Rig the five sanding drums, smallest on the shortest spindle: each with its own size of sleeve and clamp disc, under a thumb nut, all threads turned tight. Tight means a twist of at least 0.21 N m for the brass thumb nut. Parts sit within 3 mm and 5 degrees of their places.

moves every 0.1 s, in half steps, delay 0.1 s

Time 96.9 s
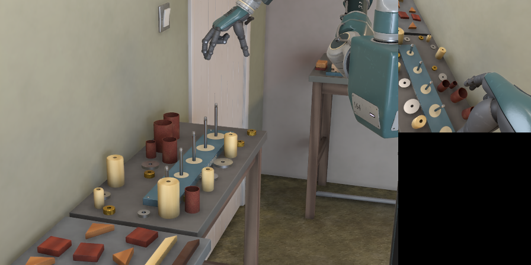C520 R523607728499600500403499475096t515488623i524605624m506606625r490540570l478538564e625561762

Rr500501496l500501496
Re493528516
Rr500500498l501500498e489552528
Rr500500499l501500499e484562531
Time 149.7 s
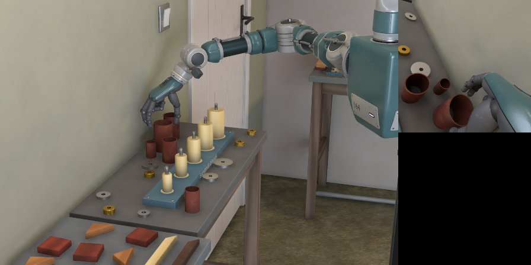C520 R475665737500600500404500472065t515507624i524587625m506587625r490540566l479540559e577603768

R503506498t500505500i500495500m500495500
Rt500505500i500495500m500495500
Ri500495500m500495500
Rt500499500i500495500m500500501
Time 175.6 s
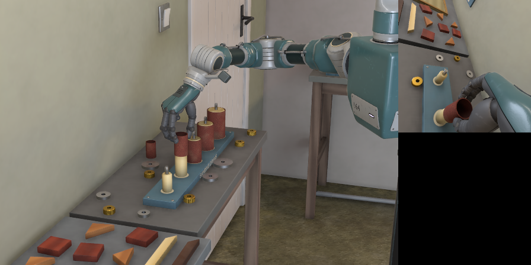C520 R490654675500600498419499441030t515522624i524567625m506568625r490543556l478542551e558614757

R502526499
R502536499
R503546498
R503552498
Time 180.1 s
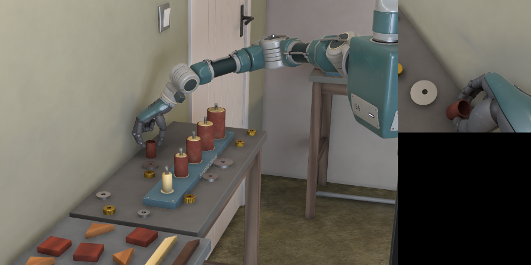C520 R466675721499600500400499493028t515524625i523566626m506567626r490540566l478539559e565614762

Rt501500500i500499499m500494500
Rt501503499i500496499m500499499
Rt501511498i500494498m500498498r500500499l501500499
Rt501518496i499491498m500496498r500500497l501500497
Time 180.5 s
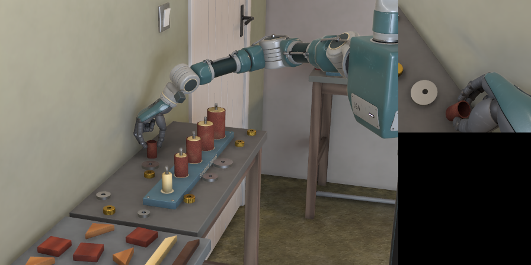C520 R466675721499600500400499493025t515523625i524563626m506564625r490540566l479539559e565614762

Rt501518495i499491497m500494497
R503496498t502517495i498490497m500493497r500500497
R502484496t502517496i498489497m500492497r500500497l500500498
R504468491t502517496l500500498
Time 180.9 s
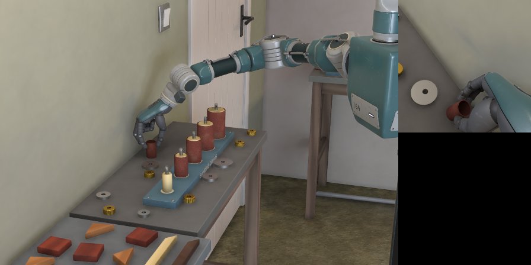C520 R467674721499600500400499493023t515525624i524563626m507564625r490540562l479540556e565613762

R507446470500498500500r500500497l500501498
R514432445500494500500t502518495r500500497l501501498
R518430421500492500500t502519495l500501498
R521438408500492500500r500501498l500501498
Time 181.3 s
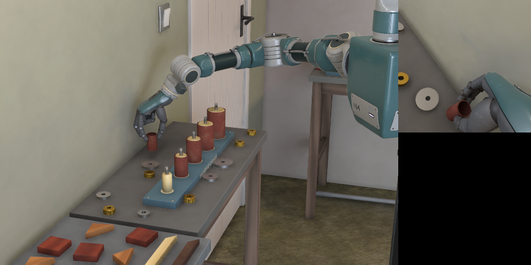C520 R468664714499600500400499491023t514525624i524563626m507564625r491540559l479540554e563612761

R522448398500492500500
R523454395500492500500
R524460392502492499500t503519495m499492497r499501499l500501499e453510465
R525464391500490500500
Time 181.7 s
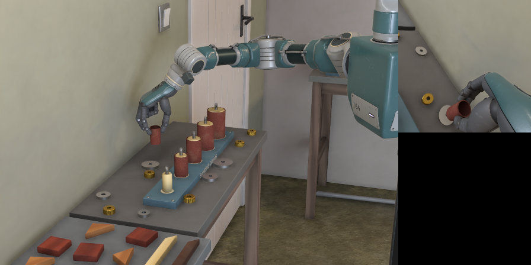C520 R473653691499600500401499484023t514525624i524563626m507564625r490541557l478541552e555615755

R524470389500490500500
R524474389500490500500i498489496r500501499l500500499
R523480388500492500500
R526486388500492500500
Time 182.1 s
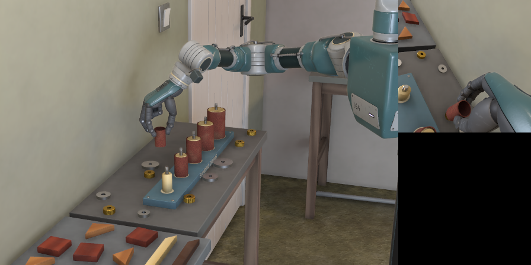C520 R477647671499600500402499479023t515525624i524562626m506563625r490542556l478542551e544618744

R524498397500492500500e454512439
R521508410500492500500
R514516438500494500500
R508520467
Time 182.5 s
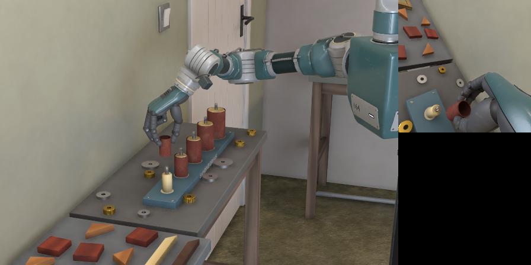C520 R481648650499600500404499473023t515525624i524562626m506563625r490542556l478542551e536621732

R504514488
R503506498
hold
hold
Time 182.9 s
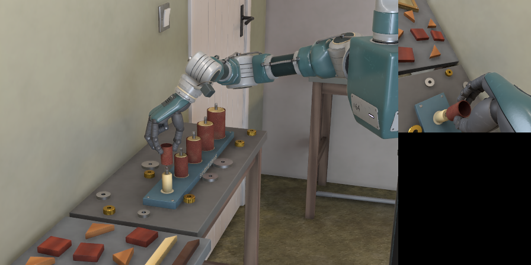C520 R482650648499600500404499473023t515525624i524562626m506563625r490542556l478542551e536622732

R502510499498500501500
R501524497497500502500
R502532499
R503530498
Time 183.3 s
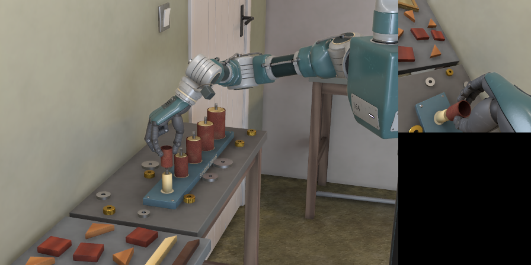C520 R481653648499600498404498473023t515525624i524562626m506563625r490542556l478542551e537624732

R503524498
R503520498
R502520499
R502526499
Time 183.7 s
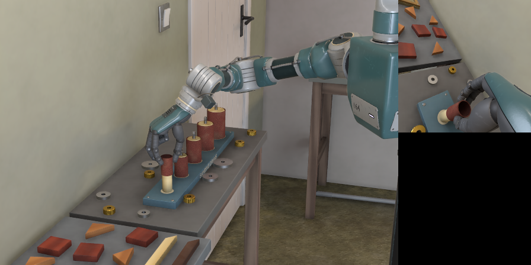C520 R482659648499600498404498473023t515525624i524562626m506563625r490542556l478542551e538626733

R502532499
R503538498
R502538499
R503538498
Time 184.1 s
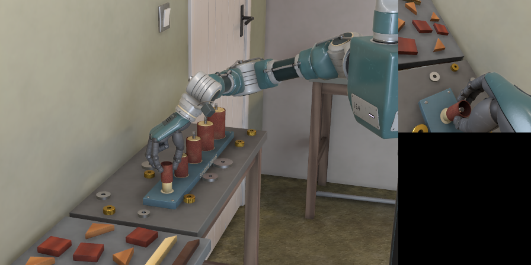C520 R481666648498600498404498472023t515525624i524562626m506563625r490542556l478542551e539629733

R503534498
R503528498
hold
R503508498m500494498r500501500
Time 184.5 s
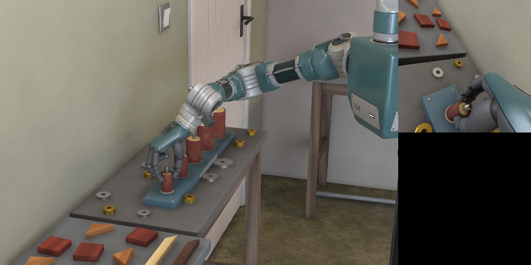C520 R481670648498600498404498473023t515525624i524562625m506563625r490542556l478542551e540631733

hold
hold
R503502498t502515497i498492498m500495499
R503498498t501505499i499497499m500498499e499492503
R503496498t500499500i500501500m500501500
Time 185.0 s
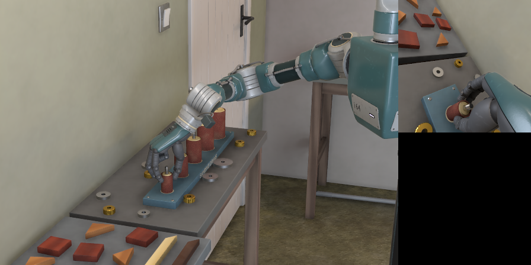C520 R482670648498600498404498473023t515525625i524563626m506564625r490543556l478542551e540630733

R504494500t500499500
R504490500t500499500i500502500m500502500
R502482499t500498500i500502500m500502500
R502468499t500495500i500507500m500507500r500499501l500499501
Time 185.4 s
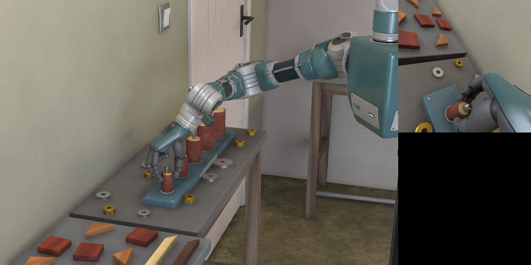C520 R482668648499600498404498473029t514522625i524566626m506566625r490543556l478542551e539629733

R502456499t500494500i500509500m500508500r500500503
R502448499t501497500r500499504l501498505
R503450498t501500500r500499503l501499503
R503466498r500498506l501499506
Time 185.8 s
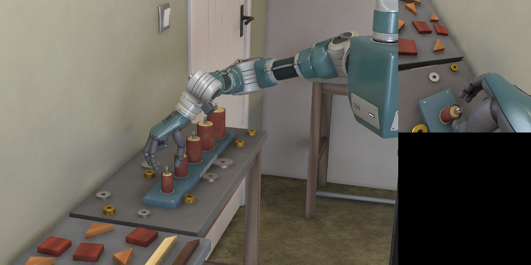C520 R482659648498600498404498473041t515518625i524574626m506574625r490542560l478540554e538626733

R503486498t500502500
Rr500499505l500499504
Rl500500502
Rl500500501
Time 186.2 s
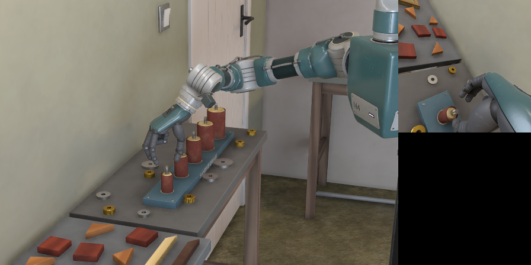C520 R482657648499600498404498473039t515520625i524574626m506574625r490540566l478539559e538625733

Rt500497501i499505501m500496498
Rt500487501i497515501m499483488
Rt500476500i494523500m499471468
Rt500473498i493524498m500476458
Rt500479497i494517496m501487464
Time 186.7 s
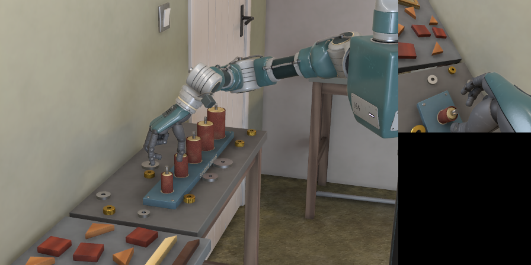C520 R482657648499600498404498473058t515499625i519597626m505546595r490540566l479539559e538625733

Rm501497480
Rt500496499i498504499
Rm500500497
hold
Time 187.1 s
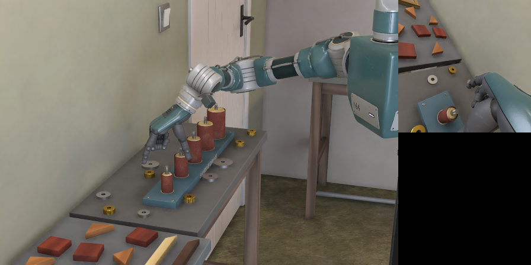C520 R482657648499600498404498473072t515488623i515606623m506543575r490540566l479539559e538625733

hold
R501484502t500504501i500490502
R499470510t500509501i500485502
R491466543t500511501i500484497
R483476576t500512500i500488492
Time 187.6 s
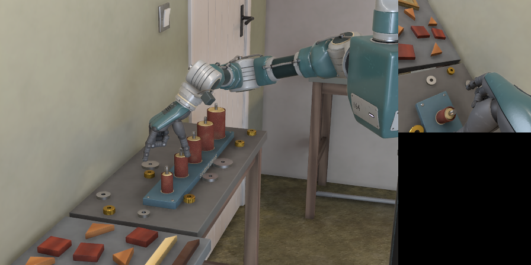C520 R481654650499600498404498472060t515494624i515594625m506543574r490540566l479539559e538623735

R477496601t500511495i500495494e545476566
R474512604502500499500t500511489i500496493e549478566
R476524603t501512497i501492498m500500499r500500499e550482559
R477530601t500497503i500498497m500501500r500500501e550486552
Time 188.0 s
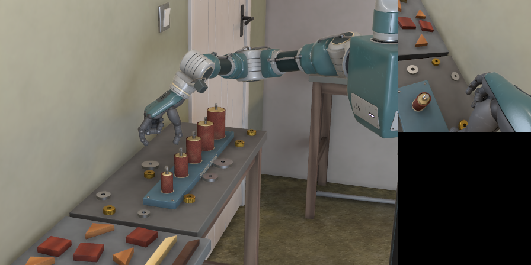C520 R476654670499600499404499473039t515509618i515584617m506543574r490540566l479539559e548619748

R476540599t500498500m500500501
R476546596500500500500t500502496i500500499m500500501r500500501
R478558591t500517496i501488499m500500498r500500497l500500498
R479564581t499501495i500501500m500500499r500500499l501500500
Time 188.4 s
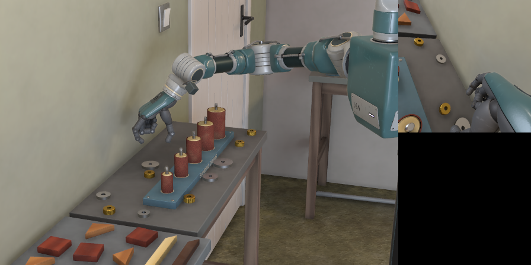C520 R470663691499600499404499472036t516511618i515581615m506544575r490540566l479539559e556617756

R487574559t500503500i500497499m500500499r500500499
R493576535t499491498i499508499m500500501r500500502l500500501
R499562514t500496498r500500501l500500501
R500540504
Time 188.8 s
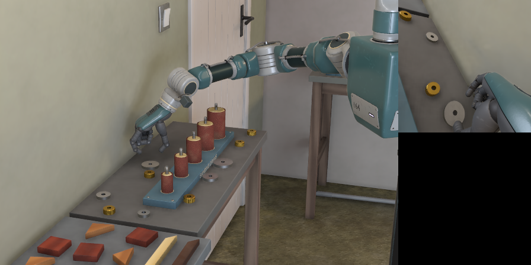C520 R467678702500600499404499472034t515513616i515580614m506544574r490540566l479539559e559620757

R502518499i500502500
hold
hold
R502498499502500499500
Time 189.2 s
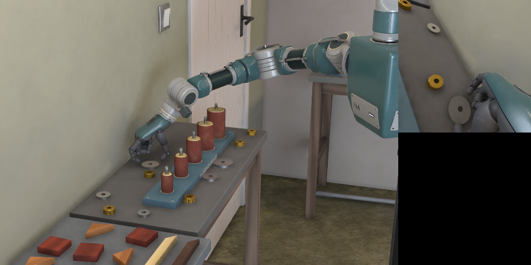C520 R467682702499600499404499472037t515511614i515583614m506544574r490540566l479539560e559620757

R502498499
hold
hold
R503502498
R502508499
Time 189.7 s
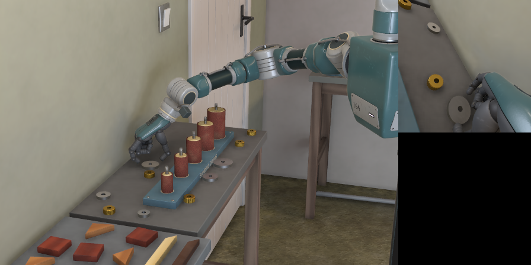C520 R467682702500600500404500472038t515511614i515583614m506544574r490540566l479539560e559621756

R502512499
R502512499
R503510498
R502506499
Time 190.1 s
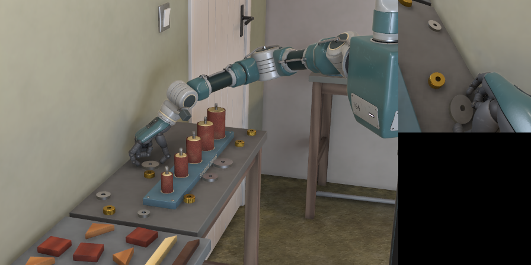C520 R467685702500600500404500472038t515511614i515583614m506544574r490540566l479539560e559622756

R502502499
hold
R503500498
hold
Rt500499500
hold
R502504499t501505493i501495493
R502512499
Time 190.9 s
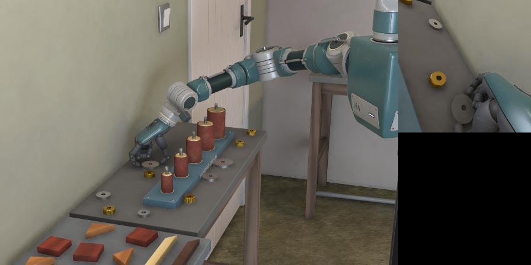C520 R467685702500600500404500472037t515511613i515583614m506544574r490540566l479539560e559622756

R503514498i501495495
Rt499499502i499500501
Rt499500503i500497501m500500499r500500499l500500499
R503504501500500500500t500503502i501494500m500500497r500500497l500500497
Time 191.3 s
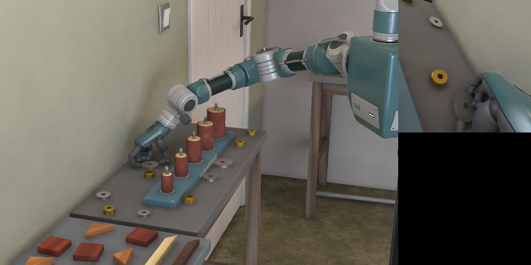C520 R467687702500600500404499472031t515515608i516579609m506544574r490540566l479539560e559622756

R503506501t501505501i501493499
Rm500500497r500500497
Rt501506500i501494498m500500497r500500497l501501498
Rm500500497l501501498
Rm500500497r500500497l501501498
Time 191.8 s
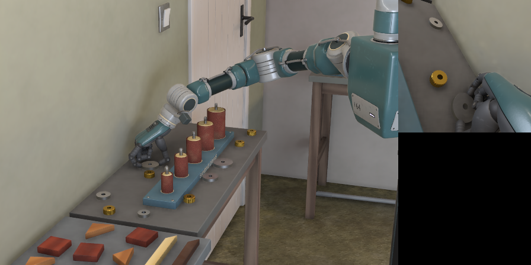C520 R467687702500600500404500472030t516515608i516577608m506544569r491540561l479540555e558623755

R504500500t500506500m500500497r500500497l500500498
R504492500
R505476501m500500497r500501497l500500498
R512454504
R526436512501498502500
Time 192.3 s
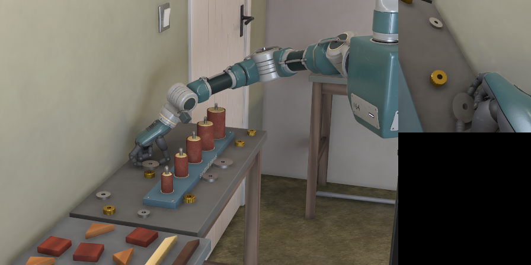C520 R467684703500600500404500472030t515515609i516577608m506544565r491541558l479540553e560621757

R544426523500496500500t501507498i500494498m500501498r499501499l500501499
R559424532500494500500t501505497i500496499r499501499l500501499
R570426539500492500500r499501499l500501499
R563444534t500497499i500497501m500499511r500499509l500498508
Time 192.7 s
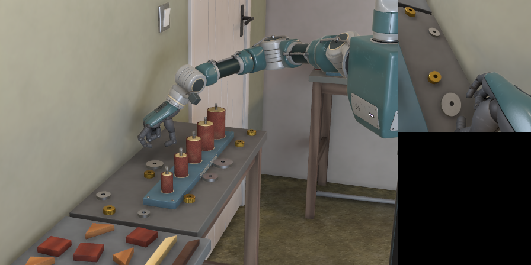C520 R478668710499600500405499469019t516524606i517570606m506545563r490542556l478541552e570609765

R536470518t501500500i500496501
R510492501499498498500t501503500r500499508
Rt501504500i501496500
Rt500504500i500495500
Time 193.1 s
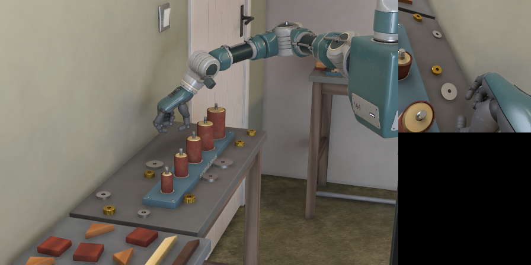C520 R483664712500600500406499467016t517524606i517567607m506544574r490540565l478539560e574605767

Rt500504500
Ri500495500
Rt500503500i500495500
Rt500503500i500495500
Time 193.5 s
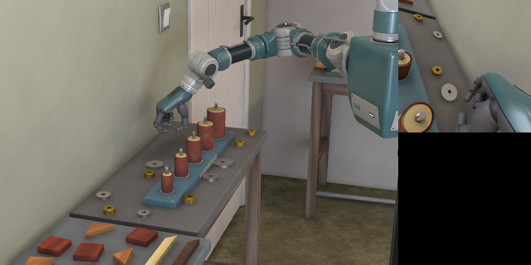C520 R482664712500600500406500467009t517529606i518562608m506544574r490540566l478539560e574605767

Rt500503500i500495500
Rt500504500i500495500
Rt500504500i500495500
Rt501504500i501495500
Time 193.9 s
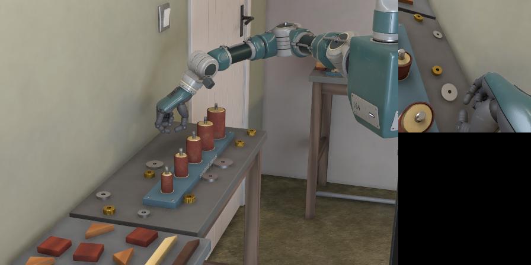C520 R482664712500600500406500467002t517533607i519556608m506544574r490540566l478539560e574605767

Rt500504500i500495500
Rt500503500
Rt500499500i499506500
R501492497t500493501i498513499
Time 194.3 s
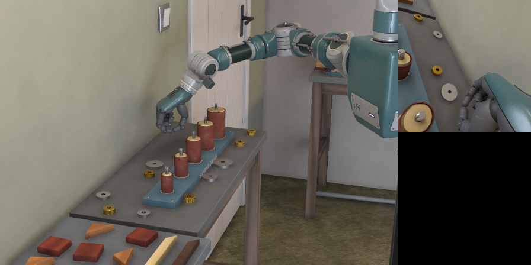C520 R482664712500600500406500467000t517537607i519551608m506544574r490540566l478539560e574605767

R496490493t500488500i498517499
R483508484t499484500i498518500
R470534474t498482503i498518503
R460554468500498500500t497486507i498514507
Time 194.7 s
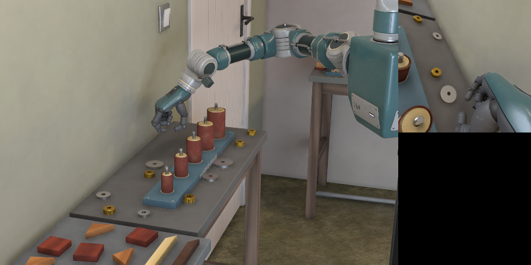C520 R479666709500600500406500467024t517520608i516574609m506544574r490540566l478539560e570609765

R460562468t497491506
R467558473
R476550479t499498501i500501501
R487536487t500499500
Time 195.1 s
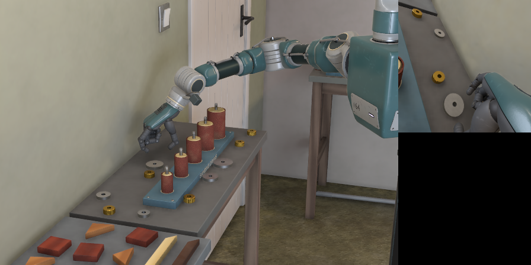C520 R472677704500600499406500466037t514511614i515583615m506544574r490540566l478539560e562618759

R496524493t501500500
R499510498t501500500
hold
hold
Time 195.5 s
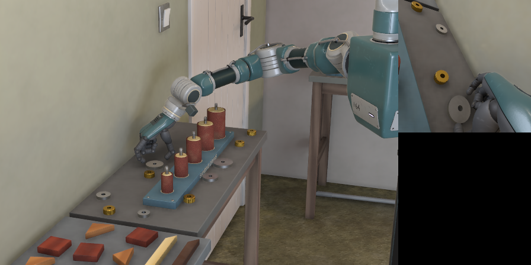C520 R470682703500600500406500466038t515511614i515583615m506544574r490540566l478539560e561620758

hold
R503504498
R503508498
R503512498
R501512497
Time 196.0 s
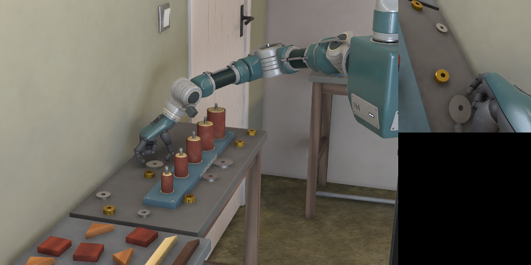C520 R471683703500600500406500466038t515511614i515583615m506544574r490540566l478539560e561620758

R502510499
R502506499
R502502499
hold
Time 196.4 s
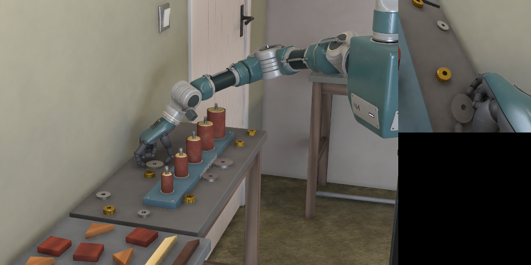C520 R470685703500600500406500466038t515511614i515583615m506544574r490540566l478539560e561621758

hold
R503508498t501505494i501495493
R503516498
R503514498t501505494
R502508499t500499501i499500500
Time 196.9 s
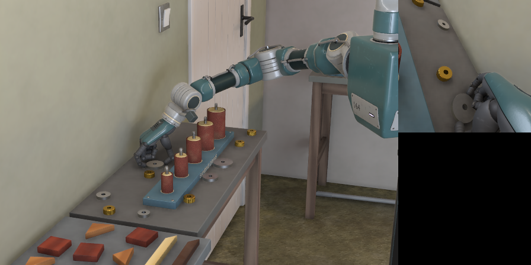C520 R471687703500600500406500466032t515515608i516579609m506544574r490540566l478539560e561622757

R502504499t500501503i500497501m500500499r500500499l501500499
Rt499503503i500495501m500500497r500500497l501500497
Rt500505502i501493500
Ri501494499m500500497r500500497
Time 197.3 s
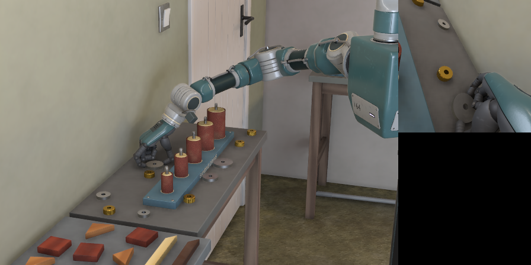C520 R470687703500600500406500466031t515515609i516578610m506544572r490540564l479539558e561622757

Rt500506499i501494498m500500497r500500497l501500497
Rm500500497
R503506501m500500497r500500497
R503498501i501495498m500500497r500501497l500500498
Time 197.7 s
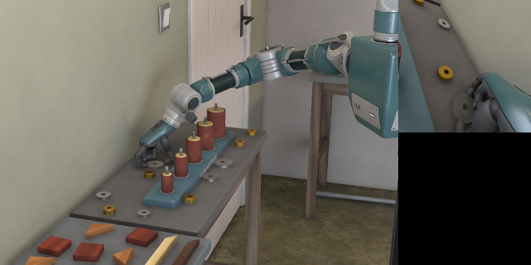C520 R470687703500600500406500466030t515515608i516577609m506544568r490540560l479539555e561622757

R504486500
R508466502501498502500m500500497r500501498l500501498
R516446507
R531430516m500500497r500501498
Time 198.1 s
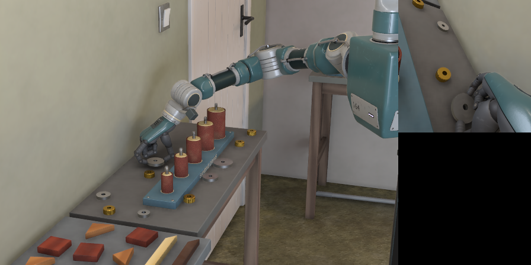C520 R472680704499600500406500466030t515515609i516577608m506544565r490541558l479540552e563619759

R545422524500498500500m500501498l500501499
R557420533500496500500
R566424540r499501499l500501499
R572430543499496498500
